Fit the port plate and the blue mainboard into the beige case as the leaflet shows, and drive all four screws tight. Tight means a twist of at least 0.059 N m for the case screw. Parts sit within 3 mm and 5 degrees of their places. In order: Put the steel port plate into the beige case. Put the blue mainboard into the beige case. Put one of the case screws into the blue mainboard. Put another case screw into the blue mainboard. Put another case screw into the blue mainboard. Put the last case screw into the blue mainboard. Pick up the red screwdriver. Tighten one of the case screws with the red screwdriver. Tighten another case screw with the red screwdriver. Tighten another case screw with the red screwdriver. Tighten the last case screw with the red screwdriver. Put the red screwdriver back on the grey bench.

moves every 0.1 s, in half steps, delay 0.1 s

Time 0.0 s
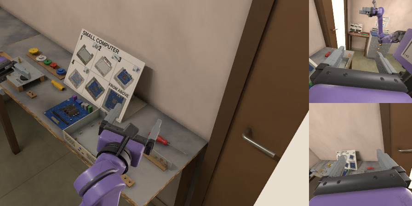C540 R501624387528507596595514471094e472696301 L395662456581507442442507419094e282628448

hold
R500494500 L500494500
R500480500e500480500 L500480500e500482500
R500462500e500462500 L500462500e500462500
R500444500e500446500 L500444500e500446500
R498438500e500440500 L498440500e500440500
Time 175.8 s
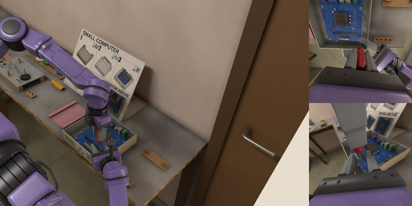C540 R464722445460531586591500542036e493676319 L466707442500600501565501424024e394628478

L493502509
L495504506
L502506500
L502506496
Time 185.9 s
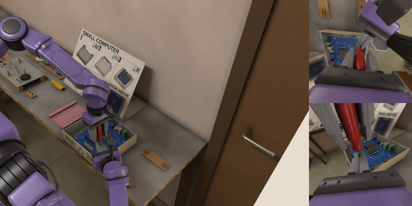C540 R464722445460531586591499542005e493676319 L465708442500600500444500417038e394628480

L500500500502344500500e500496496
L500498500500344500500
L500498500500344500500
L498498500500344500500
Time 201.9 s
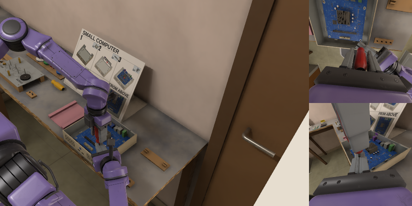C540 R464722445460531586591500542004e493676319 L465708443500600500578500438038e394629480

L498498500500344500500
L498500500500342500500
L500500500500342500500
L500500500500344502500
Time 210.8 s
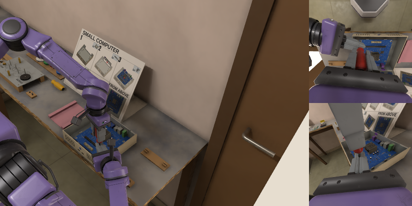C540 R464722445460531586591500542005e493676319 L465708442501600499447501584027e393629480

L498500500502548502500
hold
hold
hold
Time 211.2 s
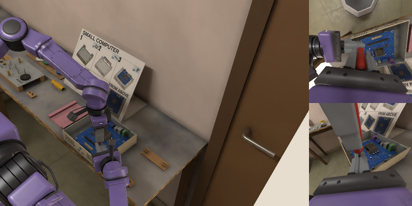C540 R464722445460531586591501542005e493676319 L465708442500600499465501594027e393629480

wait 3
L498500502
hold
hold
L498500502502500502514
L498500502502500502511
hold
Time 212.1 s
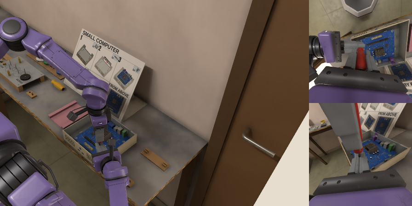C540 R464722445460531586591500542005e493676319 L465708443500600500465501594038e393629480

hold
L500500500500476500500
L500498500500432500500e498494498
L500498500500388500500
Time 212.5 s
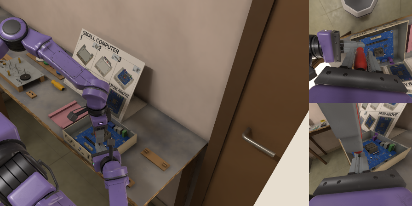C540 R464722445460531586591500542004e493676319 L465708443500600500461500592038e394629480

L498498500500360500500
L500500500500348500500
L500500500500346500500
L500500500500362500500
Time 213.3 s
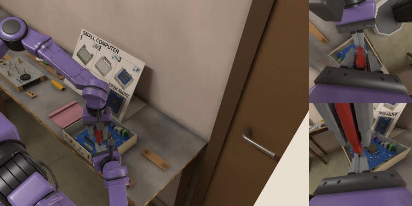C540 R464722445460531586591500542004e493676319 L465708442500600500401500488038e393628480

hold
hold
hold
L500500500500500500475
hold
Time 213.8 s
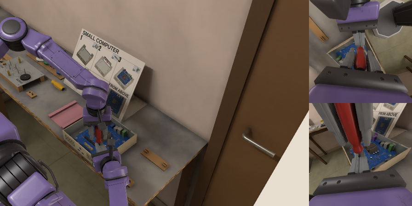C540 R464722445460531586591500542004e493676319 L465708442500600500401500484038e393628480

hold
hold
L498500500500520500500
L498500500500558500500
L498500500500574500500
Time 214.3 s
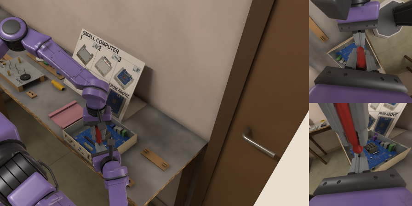C540 R464722445460531586591500542004e493676319 L465708443500600500401500486024e394628480

L498500500500560500500
hold
hold
hold
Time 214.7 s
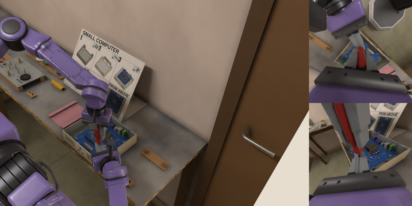C540 R463722445460531586591500542004e493676319 L465708442501600500402501518024e393629480

hold
hold
L500500500500538502500
L500500500500570502500e503494494
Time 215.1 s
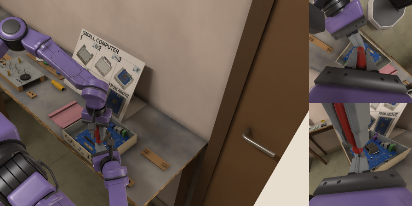C540 R463722445460531586591500542004e493676319 L465708442501600500402501522024e393629480

L500500500500572502500
hold
hold
L496500502
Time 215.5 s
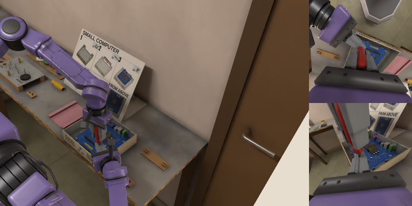C540 R463722445460531586591500542005e493676319 L465708442501600499413501550024e393628480

hold
hold
L498500502502538502500
L498500502502570502500
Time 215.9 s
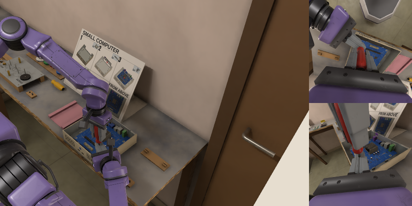C540 R463722445460531586591500542004e493676319 L465708442501600499415501552024e393628480

L498500502502572502500
L498500502502548502500
hold
hold
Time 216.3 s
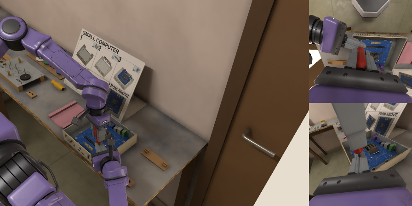C540 R463722445460531586591500542004e493676319 L465708442501600499436501577024e393628480

hold
hold
L496500502502538502500
L496500502502570502500
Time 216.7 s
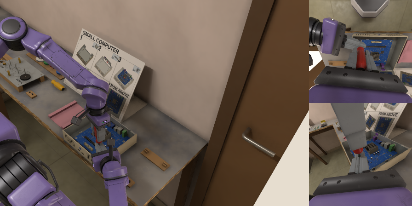C540 R463722445460531586591500542004e493676319 L465708442501600499438501578024e393628480

L496500502502572502500
hold
hold
hold
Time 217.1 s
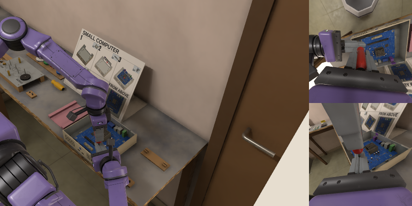C540 R463722445460531586591500542005e493676319 L465708442501600499466502594024e393628480

hold
hold
L498500502502500504515
L498500502502500504514
hold
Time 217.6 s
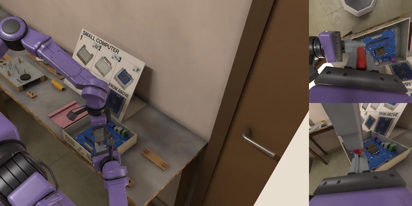C540 R464722445460531586591500542004e493676319 L465708442501600499468501595039e393628480

hold
L500500500502492500500
L498500500502454500500
L498498500500408500500
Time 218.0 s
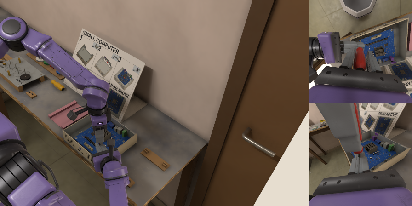C540 R464722445460531586591500542004e493676319 L465708442500600499467500594038e394628480

L500498500500370500500
L500498500500356500500
L500500500500370500500e500496498
L500500500500394500500
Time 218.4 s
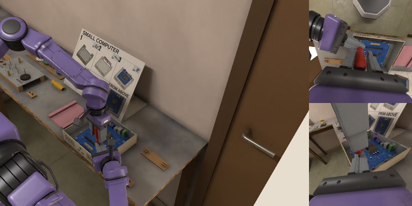C540 R464722445460531586591500542004e493676319 L465708442500600500422500563038e394628480

L500500500500432500500
hold
L500500500500486500500
hold
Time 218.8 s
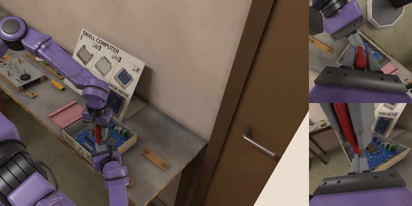C540 R464722445460531586591500542004e493676319 L465708442500600500402500520038e394628479

hold
L498500500500500500474
hold
hold
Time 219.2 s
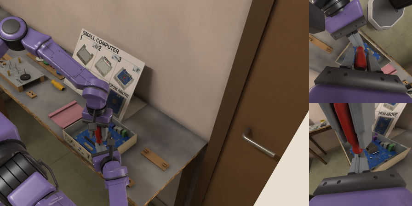C540 R464722445460531586591500542005e493676319 L465708442500600500402500519025e394628479

hold
L498500502500506500500
L498500500500538502500
L498500500500570502500
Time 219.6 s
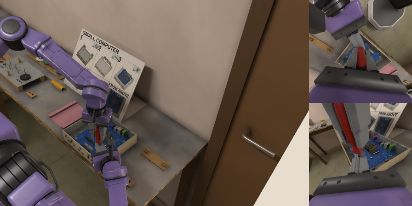C540 R463722445460531586591500542004e493676319 L465708442501600500402501521024e393628480

L498500500500568502500
L498500500500546502500
hold
hold
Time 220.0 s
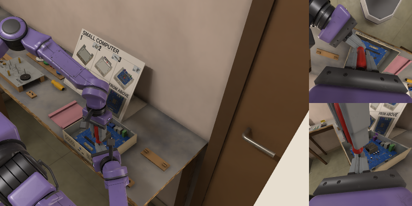C540 R463722445460531586591500542005e493676319 L465708442501600499413501550024e393628480

hold
hold
L498500500500540502500
L498500500500572502500
L496500500500572502500
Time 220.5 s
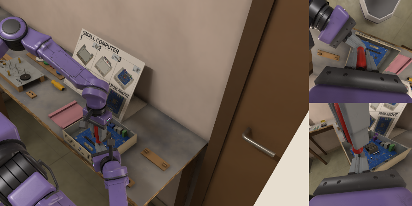C540 R463722445460531586591500542004e493676319 L465708442501600499419501558024e393628480

L496500502502548502500
hold
hold
hold
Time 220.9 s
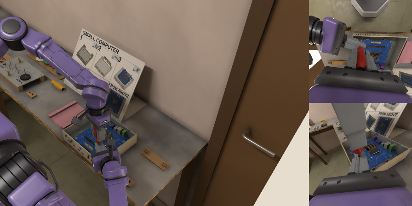C540 R463722445460531586591500542004e493676319 L465708442501600499437501578024e393628480

hold
L498500500500538502500
L498500500500570502500
L498500500500572502500
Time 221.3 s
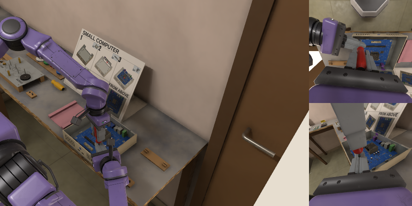C540 R463722445460531586591500542004e493676319 L465708442501600500440501580024e393628480

hold
L496500502
hold
hold
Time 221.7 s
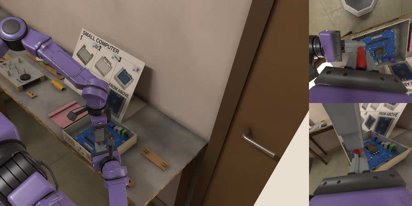C540 R463722445460531586591500542005e493676319 L465708442501600499467501594024e393628480

hold
L496500502502500504515
L498500502502500504514
L498500502
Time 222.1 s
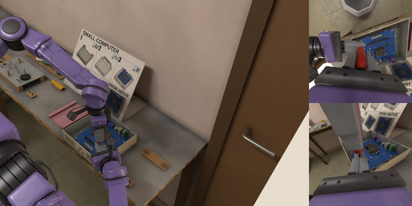C540 R463722445460531586591500542004e493676319 L465708442501600499467501595039e393628480

hold
L500500500500492500500
L500500500500454500500
L500498500500408500500
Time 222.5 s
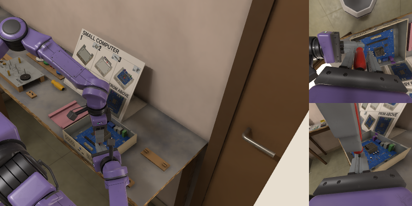C540 R464722445460531586591500542004e493676319 L465708443500600499466500594038e394628480

L500498500500372500500e500494496
L500498500502356500500
L500500500502370500500
L498500500500394500500
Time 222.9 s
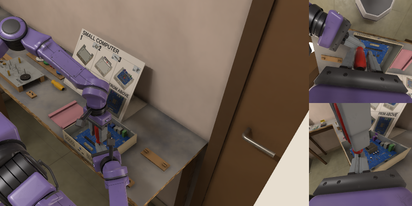C540 R464722445460531586591500542004e493676319 L465708443500600500417500555038e393628480

L498500500500432500500
hold
L500500500500486500500
hold
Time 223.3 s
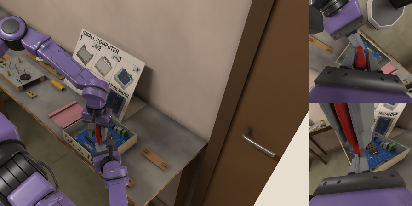C540 R464722445460531586591500542004e493676319 L465708443500600500402500520038e393628479

hold
L500500500500500500474
hold
hold
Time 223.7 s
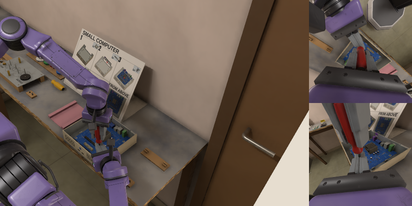C540 R464722445460531586591500542005e493676319 L465708443501600500402501519024e393628479

hold
L498500500500506502500
L498500500500538502500
L498500500500570502500
L498500500500568502500
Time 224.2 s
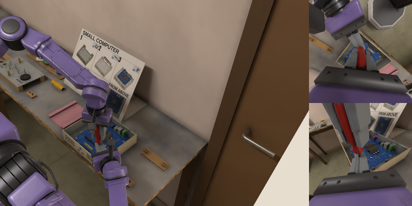C540 R464722445460531586591500542004e493676319 L465708443501600500403501523024e393628480

L496500500500546502500
hold
hold
hold
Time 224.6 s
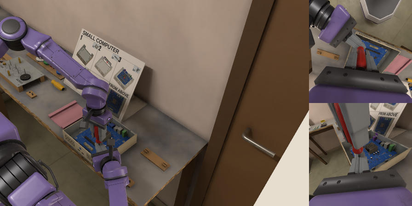C540 R463722445460531586591500542004e493676319 L465708443501600500414501551024e393628480

hold
L498500500500540502500
L498500500500572502500
L498500500500572502500
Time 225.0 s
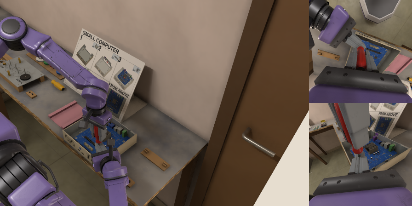C540 R463722445460531586591500542005e493676319 L465708442501600499419501558024e393628480

L496500502502548502500
hold
hold
hold
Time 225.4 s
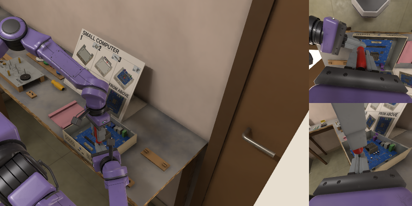C540 R463722445460531586591500542005e493676319 L465708442502600500437502577024e393628480

hold
L496500502500538504500
L496500502502570504500
L496500502502572504500
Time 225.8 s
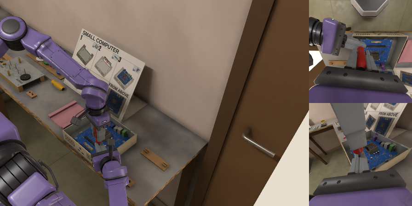C540 R463722445460531586591500542004e493676319 L465708442502600500440502580024e393628480

hold
L496500502
hold
hold
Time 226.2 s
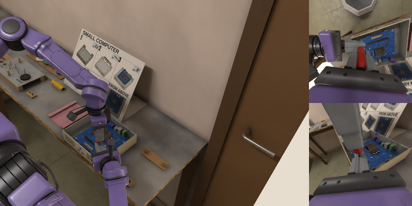C540 R463722445460531586591500542004e493676319 L465708442502600499467501594024e393628480

hold
L496500502502500504515
L496500502502500504514
hold
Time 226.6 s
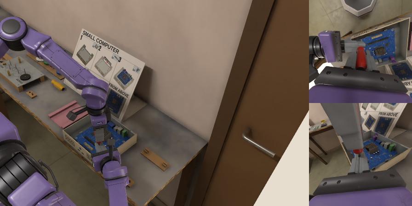C540 R463722445460531586591500542004e493676319 L465708442501600499467501595038e393628480

hold
L500500500500492502500
L500498500500454500500
L500498500500410500500
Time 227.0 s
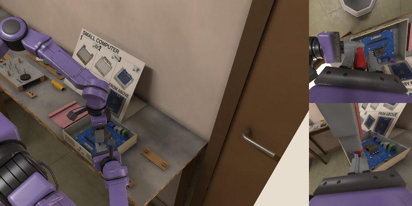C540 R464722445460531586591500542004e493676319 L465708443500600500466500594038e393628480

L500498500500372500500e500494498
L500500500500358500500
L500500500500370500500
L498500500500394500500
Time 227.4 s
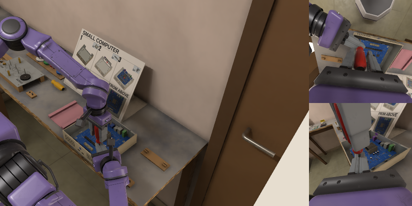C540 R464722445460531586591500542004e493676319 L465708443500600500417500555038e394628480

L498500500500430500500
hold
hold
hold
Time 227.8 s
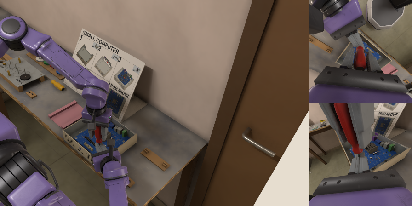C540 R464722445460531586591500542004e493676319 L465708443500600500402500520038e393628480

hold
L500498500500500500474
hold
hold
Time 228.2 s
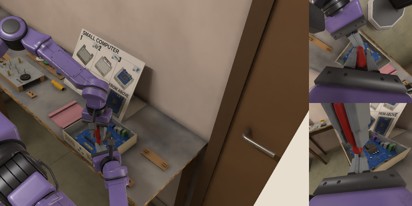C540 R463722445460531586591500542005e493676319 L465708443501600500402501519024e393628480

L498500500
L498500500500506502500
L498500500500538502500
L498502500500570502500
L498502500500570502500
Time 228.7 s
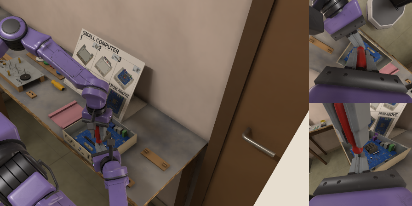C540 R464722445460531586591500542004e493676319 L465708443501600500404501527024e393628480

hold
hold
hold
hold
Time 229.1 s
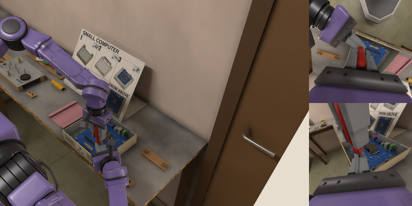C540 R463722445460531586591500542005e493676319 L465708443501600500414501551024e393628480

hold
L496500500500540502500
L496500500500572502500
L496500500500574502500
hold
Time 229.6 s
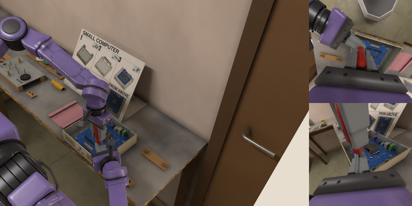C540 R463722445460531586591500542005e493676319 L465708442501600499426501568024e393628480

hold
hold
hold
hold
